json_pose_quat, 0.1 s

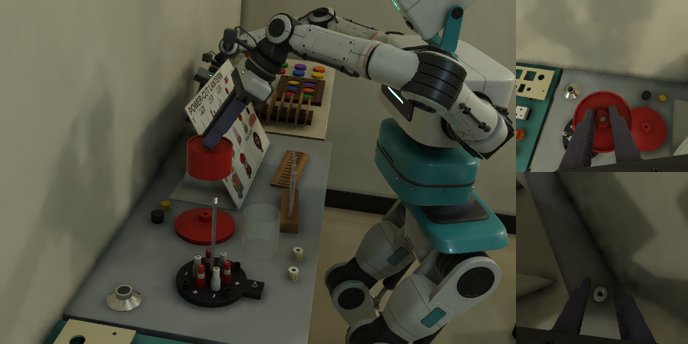R 595 -471 53, 42 32 -85, 60 -80 0, 36. L 603 176 305, 53 0 -85, 0 -100 0, 23. Base. Camera 701 1246 819, -16 -86 -48, -99 15 7
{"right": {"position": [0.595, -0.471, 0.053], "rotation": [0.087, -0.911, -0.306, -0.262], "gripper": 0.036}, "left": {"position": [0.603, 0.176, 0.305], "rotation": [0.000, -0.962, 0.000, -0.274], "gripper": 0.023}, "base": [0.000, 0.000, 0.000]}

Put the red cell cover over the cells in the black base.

{"left": {"position": [0.602, 0.187, 0.305], "rotation": [0.000, -0.962, 0.000, -0.275], "gripper": 0.000}}
